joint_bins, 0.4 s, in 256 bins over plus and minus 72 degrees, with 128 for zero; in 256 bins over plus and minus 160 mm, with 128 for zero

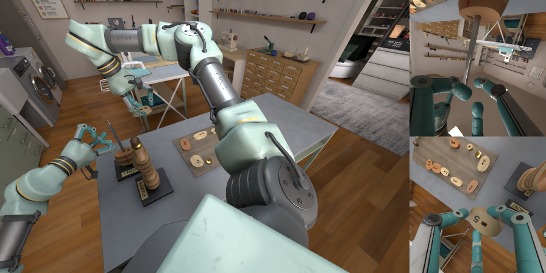R joints 118 40 -114 77 -132 139 97, 524 -379 294, -18 -32 -93, 46 81 -36, 44, tips 0 -28 145, 28 13 146, -29 14 146. L joints 55 0 -54 76 -120 33 102, 611 -236 219, 38 -92 -14, 64 36 -68, 9, tips 0 0 147, 17 -9 108, -16 -10 108. Torso joints 414. Base. Head -59 42. Camera 71 -74 596, 38 -63 -67, -85 -52 0

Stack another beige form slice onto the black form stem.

123 105 128 101 132 129 122 53 128 128 128 128 128 128 128 128 128 128 128 128 128 128 128 128 17 128 128 128 128 128 128 128 128 128 128 128 128 128 128 128
